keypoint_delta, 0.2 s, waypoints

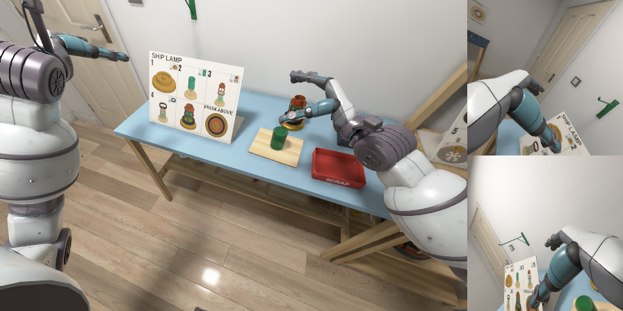R 163 292 446, -86 28 43, 31 -38 87, 119, tips 21 -14 152, 33 129 154, 9 130 155. L -362 198 525, 35 39 85, 91 8 -41, 119, tips 21 13 152, 30 -130 154, 6 -130 154. Base. Camera 569, 0 78 62, 100 0 0

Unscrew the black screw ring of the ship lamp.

R500502501500500504505502503t500501501i501498500m500499500 L504500503503500497504500501t500499501i500501501m500502500 B500500500
